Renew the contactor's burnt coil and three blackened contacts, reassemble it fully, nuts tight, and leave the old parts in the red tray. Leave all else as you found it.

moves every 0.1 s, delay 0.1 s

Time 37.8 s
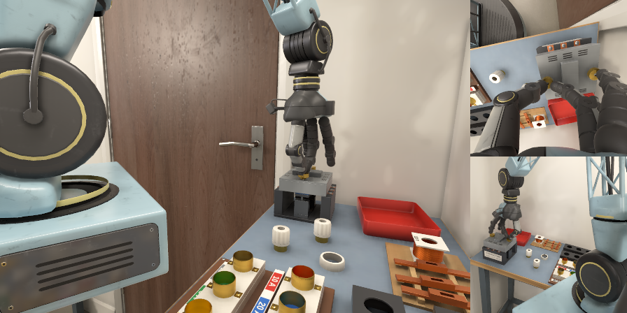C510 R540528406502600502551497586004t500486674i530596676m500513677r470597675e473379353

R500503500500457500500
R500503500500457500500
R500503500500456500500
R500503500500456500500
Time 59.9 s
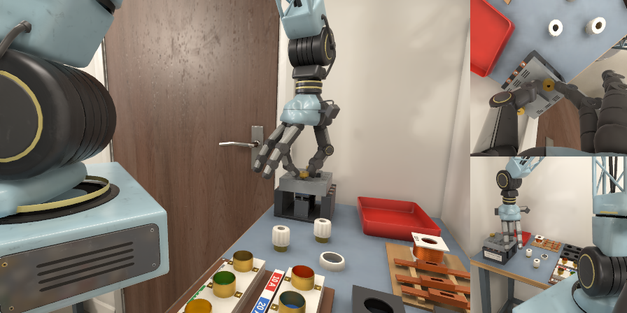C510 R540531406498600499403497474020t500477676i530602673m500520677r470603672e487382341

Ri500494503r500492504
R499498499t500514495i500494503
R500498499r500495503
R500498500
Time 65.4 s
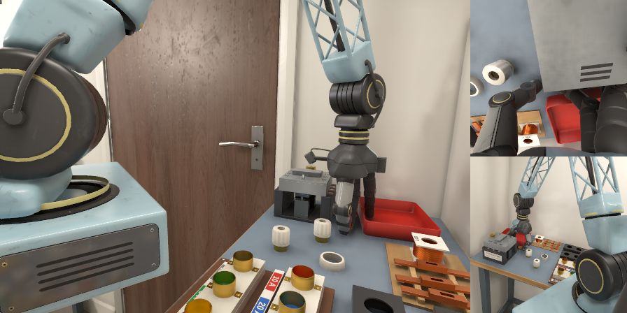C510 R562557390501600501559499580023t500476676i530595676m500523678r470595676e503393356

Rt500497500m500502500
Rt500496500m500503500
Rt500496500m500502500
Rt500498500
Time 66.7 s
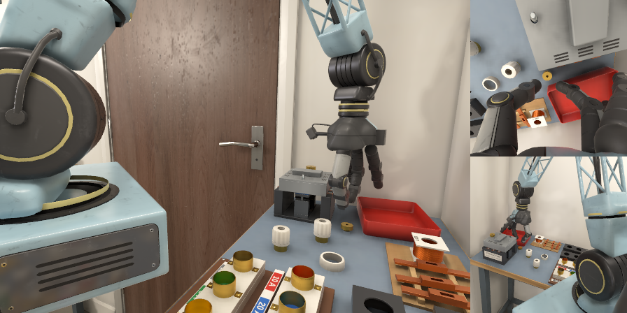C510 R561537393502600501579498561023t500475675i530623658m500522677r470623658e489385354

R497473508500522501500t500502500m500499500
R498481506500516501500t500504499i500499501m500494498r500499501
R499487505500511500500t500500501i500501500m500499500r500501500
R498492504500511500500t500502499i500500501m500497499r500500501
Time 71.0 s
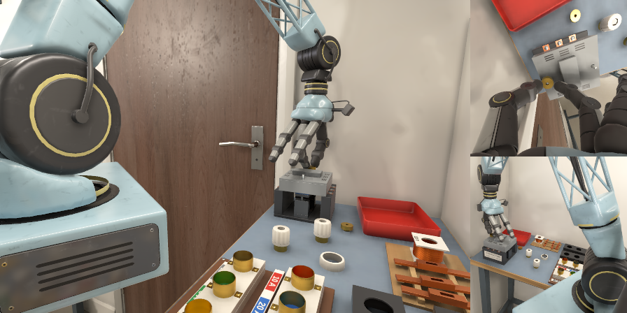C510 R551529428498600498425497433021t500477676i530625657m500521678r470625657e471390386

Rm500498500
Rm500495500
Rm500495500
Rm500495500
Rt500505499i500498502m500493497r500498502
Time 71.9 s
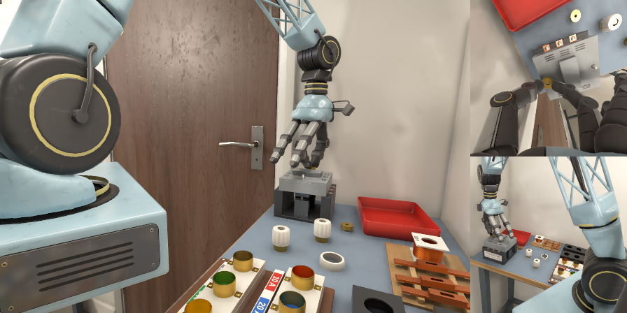C510 R551529428498600498425497433013t500479676i530618662m500516677r470618662e471390386

Ri500496504r500496503
hold
R500501500500499500500
R500501500500492500500i500502498m500493498r500498501
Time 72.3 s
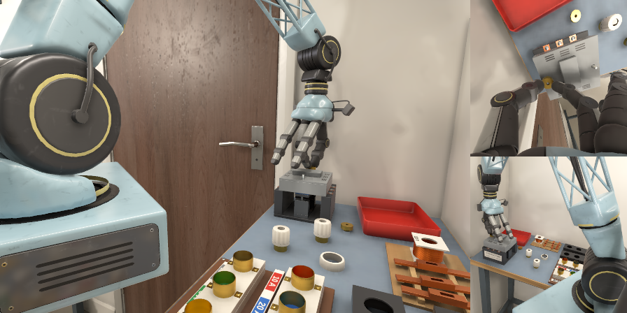C510 R551529428498600498427497432013t500480676i530616665m500516677r470615665e471390386

R500501500500482500500
R500501499500471500500
R500502500500463500500
R501502500501460500500t500504498i500504497m500494498
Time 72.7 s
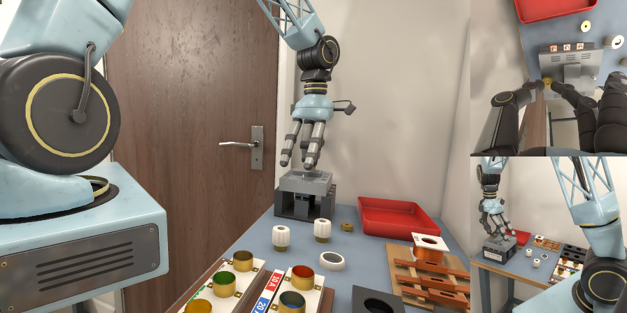C510 R551529427499600497457497410010t500480675i530614666m500514677r470614665e472389383

R501502500501459500500t500505498i500503497m500493498r500499501
R501502500500459500500t500505498i500502498m500491497r500497502
R501502501500459500500t500505499m500491497r500496503
R500502501501458497500i500495504m500490496r500495503
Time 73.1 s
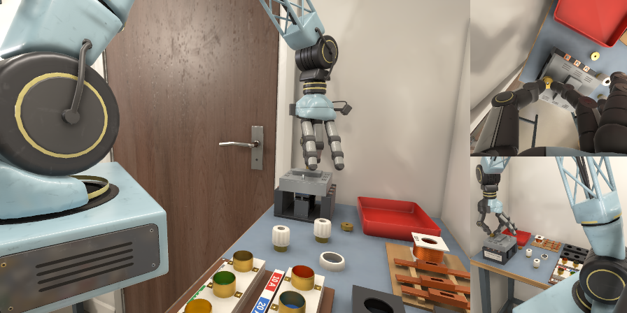C510 R551529427501600497523497403006t500484674i530616664m500513677r470611667e475388379

R500502500503458494500t500505499i500493505m500488496r500496503
R500502500504458494500t500505498m500487495r500496503
R500502500504459495500t500505498m500486494r500496503
R500502501503460497500t500505498i500496502m500486494r500495503
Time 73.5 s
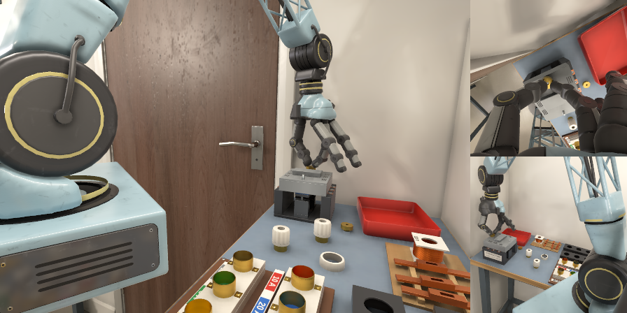C510 R551529427508600504569497428004t500486673i530610669m500513677r470607670e475385371

R500502501502461498500i500495503m500485493
R500502501504464498500t500506498i500495503m500483493r500496502
R500502501507468498500t500507497i500494503m500482492r500496502
R500502501508471498500r500496502e514498477
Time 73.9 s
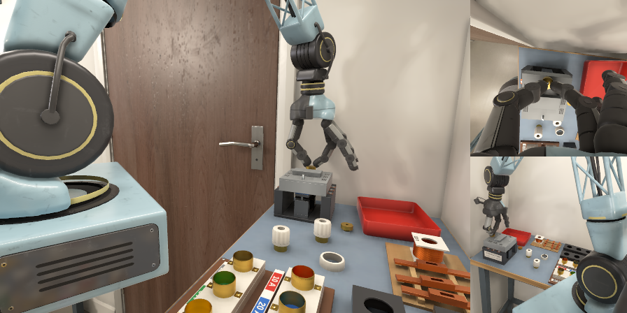C510 R551529427507599515597497477004t500486673i530603673m500513677r470602673e478383364

R500502501507474499500t500503499i500503498m500489495r500504498
R500502501507479500500t500495501i500515491m500500499r500516490
R499502502504487500500t500490502i500519487m500509501r500520487
R499502502t500489503i500517488m500511502r500516489
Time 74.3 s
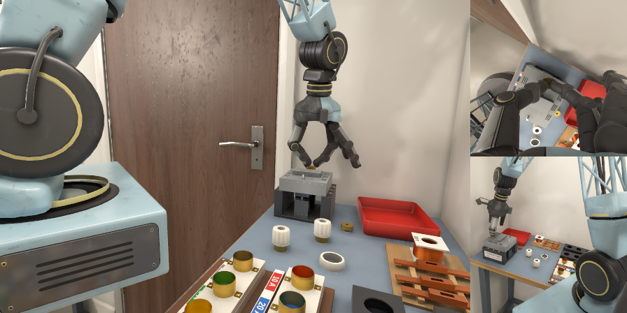C510 R552529427503597523600497501006t500485673i530614666m500514676r470614666e483383357

Rt500488503i500511491m500510502r500510491
Rt500491502m500504500
Rt500496501i500502498m500501500r500505496
Rt500501500
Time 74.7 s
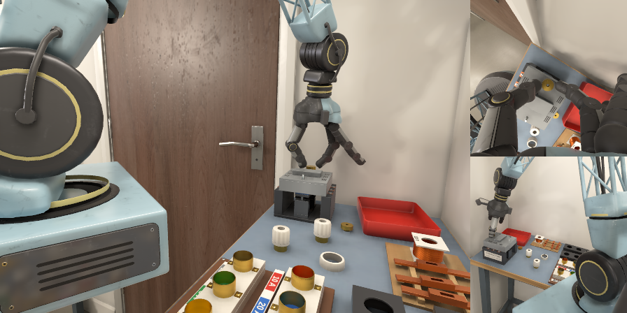C510 R551529427502597524600497502026t500473676i530624657m500523678r470620661e484383357

R500500500500502500500r500505496
R500499499498509500500r500504497
R499499500496517500500r500501498
R498499501494523501500
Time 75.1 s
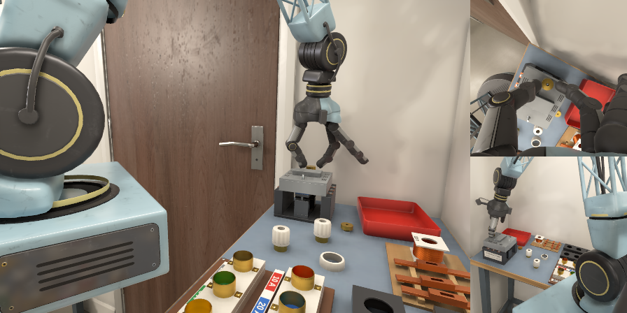C510 R551529427506598519599497485025t500475676i530624657m500523678r470623658e481383359

R499499501492527502500r500501499
R500498501492529502500r500505496
R500498501495533501500r500505496
R500498500498537501500r500502498
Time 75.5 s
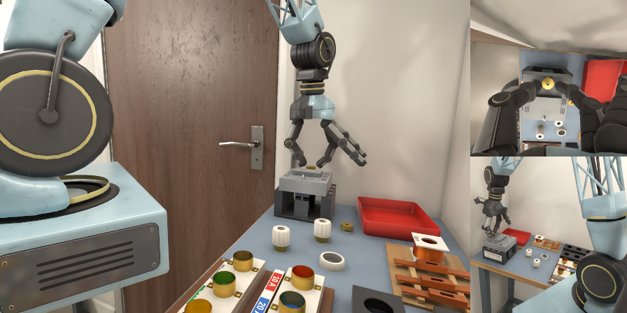C510 R551529427508599508585497448025t500475676i530625657m500523678r470625657e477384367

R500498500497539502500
R500498501495540504500r500501499
R500499502496541506500
R501500501497542506500
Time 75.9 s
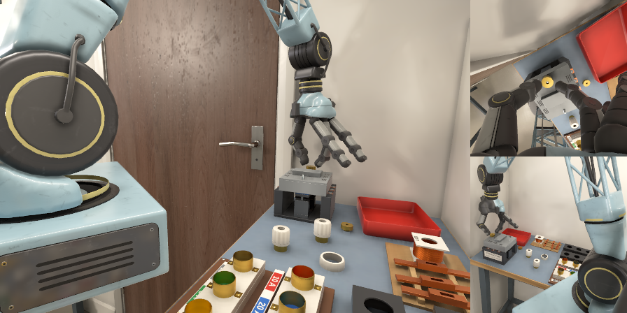C510 R551528427505600499542497409025t500475676i530625657m500523678r470623659e474386375

R501500500499542504500
R500501501500542501500t500501500m500499500r500501499
R499502500500542500500t500505500m500496500
R500502499499542500500t500506500m500495500
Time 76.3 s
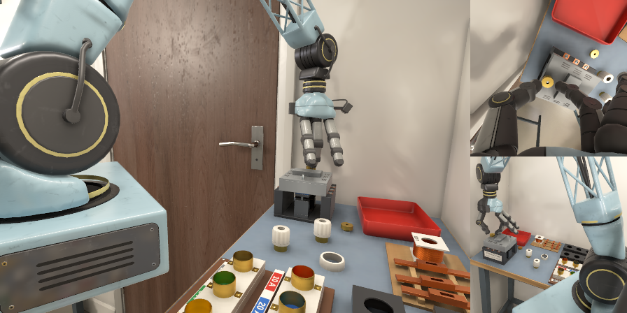C510 R551528427500600497480497402023t500476676i530625657m500522678r470623659e473388381

R500502500500542500500m500495500r500502498
R499502500500542500500t500506500m500495500
R499502500500536500500t500506500m500495500
R500503500500527500500m500495500e493505513
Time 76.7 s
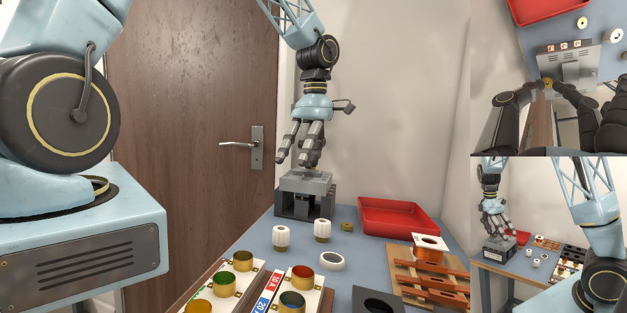C510 R551529428498600498425498434011t500482676i530625657m500516678r470622659e471389385

R500503499500510501500t500506500m500498500
R500503498499491501500t500507499m500499499
R500503498499474500500
R500503498499463500500t500508499
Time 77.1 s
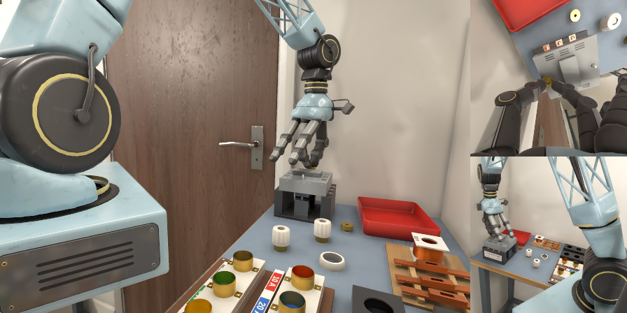C510 R551528428499600498433497426008t500484677i530625657m500515678r470622659e470389386

R499503498500458500500t500505498i500499501m500495499r500502498
R499504498500456501500t500508496i500494505m500489496r500499501
R498504498499456501500t500511495i500493506m500482493r500495504
R499504499499456500500t500511495i500492506r500492506
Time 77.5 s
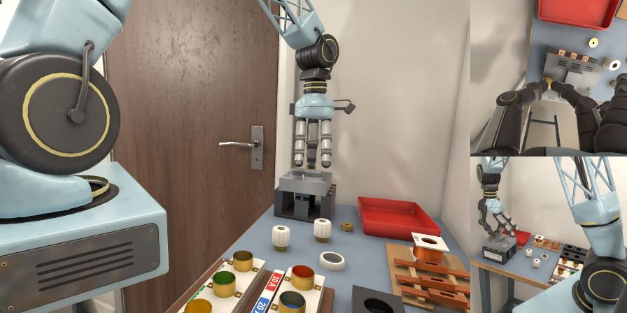C510 R551528427500600497496497400003t500487675i530619661m500514678r470619662e473388381

R499503499500456499500i500492506r500491507
R499503499501456497500i500492506r500492506
R499503499502456495500i500492505r500492505
R499503498503457493500i500492505
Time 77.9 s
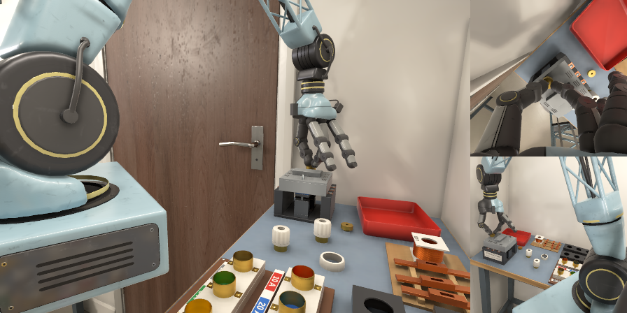C510 R551528427506600500549497413003t500487675i530611667m500514678r470610669e474386375

R499503498503458495500i500492505r500495503
R500503499502459498500i500492505r500493504
R501503499502462499500i500492505m500483492r500493504
R501503499505466498500i500492504
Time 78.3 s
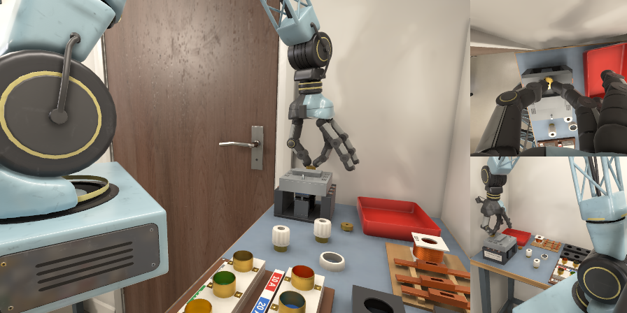C510 R551529427508599510591497459003t500487675i530600674m500514678r470601674e476384368

R501503499507468498500
R501503499507471498500t500509496i500499500m500484493r500500499
R501503499507474499500t500501498i500512494m500493496r500510494
R501503500506481499500t500492500i500517490m500504499r500520487
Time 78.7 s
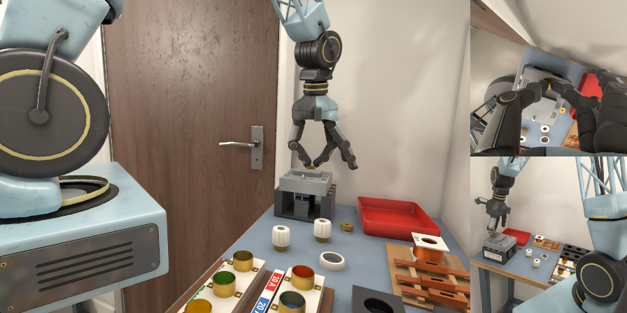C510 R551529427504598522600497493003t500487675i530600674m500514678r470601673e480383359

R500503501503490500500t500488501i500516490m500509500r500523484
Rt500487501i500515489m500511501
Rt500486502i500514489m500507501
Rt500490502m500502501
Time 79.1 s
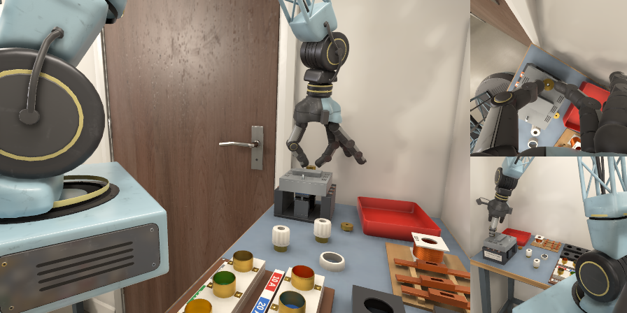C510 R551529427502597524600497501026t500474676i530622659m500523678r470624658e482383358

Rt500497501i500505496
Rt500502500
R500500500499503500500
R500499500496511500500
